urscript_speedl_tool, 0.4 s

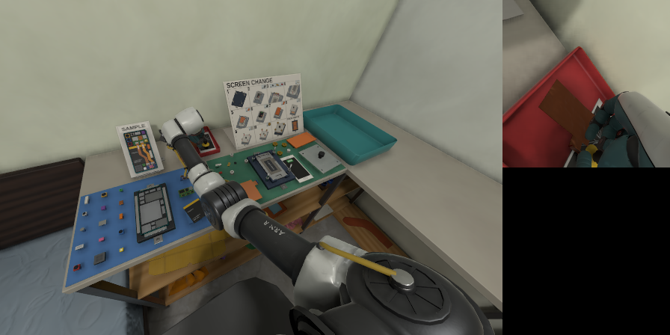R -201 503 593, 22 97 14, -53 0 85, 6, tips 17 32 106, 18 62 108, 6 43 73, -10 40 65, -21 39 59. Base. Head -32 40. Camera 522, 5 73 68, 100 -7 0

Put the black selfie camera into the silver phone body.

speedl(in_tool([-0.004, 0.000, -0.017, 0.00, 0.00, 0.00]), a=5)
rq_move(240)
set_thumb([0.000, 0.000, 0.000])
set_index([0.000, 0.000, 0.000])
set_middle([-0.001, -0.001, 0.003])
set_ring([0.000, 0.000, 0.000])
set_little([-0.001, 0.000, 0.003])
set_base([0.000, 0.000, 0.000])
set_head([0.00, 0.00])
